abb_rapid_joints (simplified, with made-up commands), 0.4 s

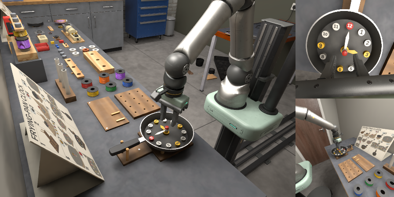R joints 4 19 13 107 -5 54 -5, 509 54 103, 0 0 -100, 28 -96 0, 38. Torso joints 450. Camera 915 482 600, -48 -67 -57, -84 54 6
MoveAbsJ [4.4,19.2,13.3,107.3,-5.4,53.9,-5.1], v10, fine, tool0;
g_MoveTo 37.7;
Set_torso [450.2];

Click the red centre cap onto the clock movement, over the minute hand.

MoveAbsJ [5.6,11.9,13.6,105.0,-3.2,63.3,-7.2], v200, fine, tool0;
g_MoveTo 90.9;
